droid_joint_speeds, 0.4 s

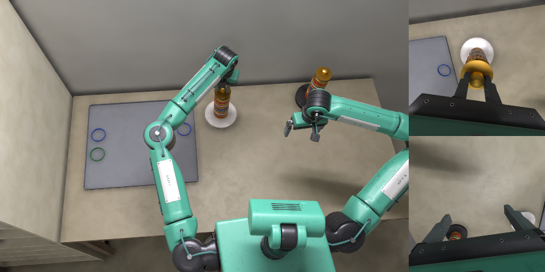R joints 121 52 -95 119 -63 98 -111, 451 -219 1071, 0 0 -100, 0 100 0, 110. L joints 99 10 -86 60 95 -99 -152, 717 31 1003, 1 0 -100, -37 -93 0, 29. Torso joints 527. Base. Camera -56 220 2281, 41 -6 -91, -15 -99 0

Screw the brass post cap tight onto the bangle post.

[0.00, 0.00, 0.00, 0.00, 0.00, 0.00, 0.00, 0.00, 0.00, 0.01, 0.01, 0.01, 0.00, 0.01, -0.02, 0.58, 0.000, 0.000, 0.000, 0.000]
